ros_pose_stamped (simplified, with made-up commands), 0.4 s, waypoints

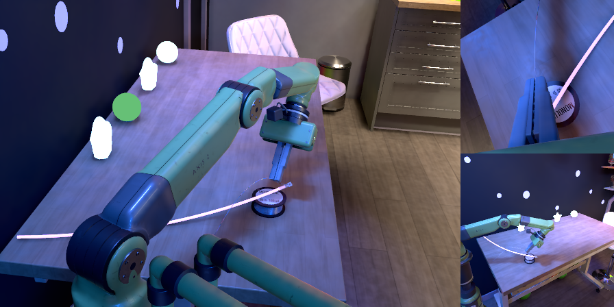R 420 117 966, -57 -31 -76, -47 88 0, 0. Camera -190 -466 1512, 56 67 -50, 78 -62 4
pose: {position: {x: 0.4195, y: 0.1167, z: 0.9665}, orientation: {x: 0.229, y: -0.911, z: 0.084, w: 0.333}}
gripper: {position: 0.0000}

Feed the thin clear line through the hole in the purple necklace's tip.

pose: {position: {x: 0.4314, y: 0.1193, z: 0.9536}, orientation: {x: 0.202, y: -0.937, z: 0.066, w: 0.277}}
gripper: {position: 0.0002}
